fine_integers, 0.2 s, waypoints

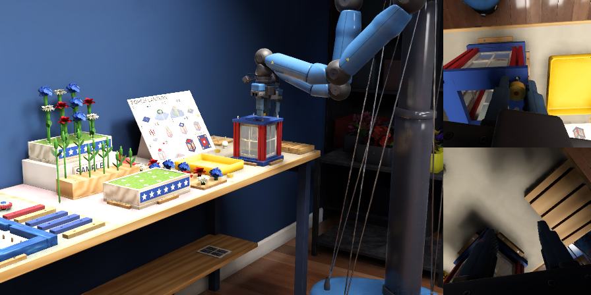R 323 -462 1008, 4 -4 -100, -100 -5 -4, 55. L 447 -209 1058, 0 0 -100, 91 41 0, 23. Base. Camera 1296 2062 1425, -28 -94 -21, -96 28 0
32286,-46174,100819,22736,-21630,968,5531,44719,-20934,105823,17100,26337,-25,2328,0,0,0

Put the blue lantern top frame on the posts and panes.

32279,-46177,100811,22740,-21601,987,5531,44861,-20882,104986,17103,26340,-21,35,5,-1,0
